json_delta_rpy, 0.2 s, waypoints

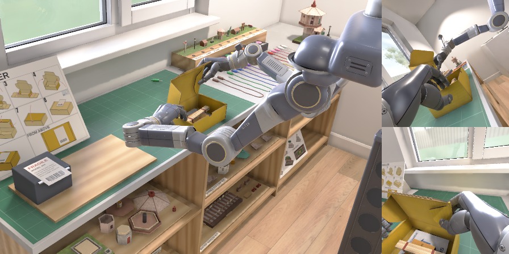R 643 -121 895, 13 73 -68, 97 4 23, 5, tips 15 38 124, 23 58 126, 4 57 125, -12 56 122, -27 55 109. L 561 79 822, 6 -74 -67, -4 67 -74, 20, tips 15 -32 124, 22 -66 126, 4 -68 126, -13 -63 121, -28 -65 109. Base. Camera -250 1116 1572, 51 -70 -50, -78 -62 6

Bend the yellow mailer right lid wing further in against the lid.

{"right": {"position": {"x": -1.9, "y": 1.8, "z": 0.3}, "rotation": {"roll": 0.0, "pitch": 0.8, "yaw": 1.5}, "grip": 0.04, "thumb": {"thumb_x": 1.0, "thumb_y": 0.0, "thumb_z": 0.0}, "index": {"index_x": 1.0, "index_y": 1.0, "index_z": 0.0}, "middle": {"middle_x": 0.0, "middle_y": 1.0, "middle_z": 0.0}, "ring": {"ring_x": 0.1, "ring_y": 0.9, "ring_z": -0.1}, "little": {"little_x": -0.1, "little_y": 1.2, "little_z": 0.0}}, "left": {"position": {"x": -1.4, "y": -1.7, "z": -9.1}, "rotation": {"roll": 1.0, "pitch": 0.8, "yaw": 0.0}, "grip": 0.05, "thumb": {"thumb_x": 0.2, "thumb_y": 0.4, "thumb_z": 0.0}, "index": {"index_x": -1.0, "index_y": 8.0, "index_z": -2.0}, "middle": {"middle_x": 0.0, "middle_y": 11.0, "middle_z": -2.0}, "ring": {"ring_x": 0.0, "ring_y": -0.1, "ring_z": 0.0}, "little": {"little_x": 0.1, "little_y": 0.1, "little_z": 0.0}}}
